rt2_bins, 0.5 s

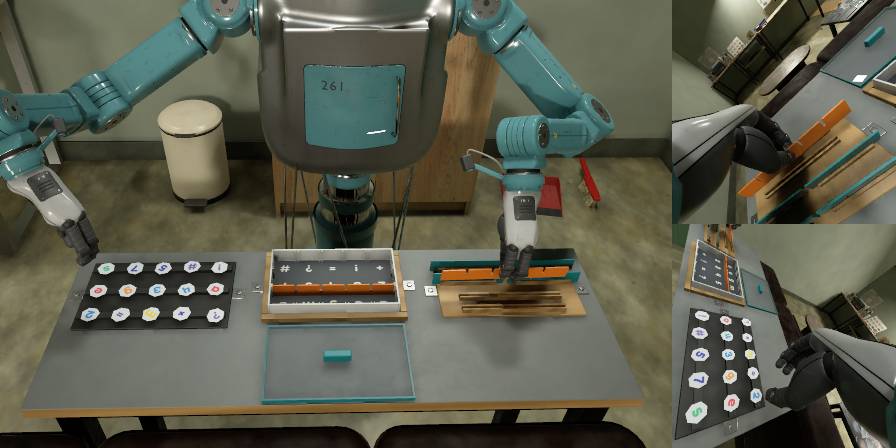R 520 -452 138, 0 0 -100, 71 71 0, 33, tips 15 23 125, 24 70 125, 7 70 125. L 511 243 70, 1 0 -100, -100 0 -1, 0, tips 16 -44 123, 22 -56 124, 4 -55 126. Base. Camera 1209 -75 784, -75 3 -66, 3 100 1

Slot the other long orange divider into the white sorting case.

0 128 128 128 128 128 128 169 128 128 128 128 128 128 128 128 128 110 35 128 127 118 129 255 128 128 128 128 128 128 128 128 128 128 128 128
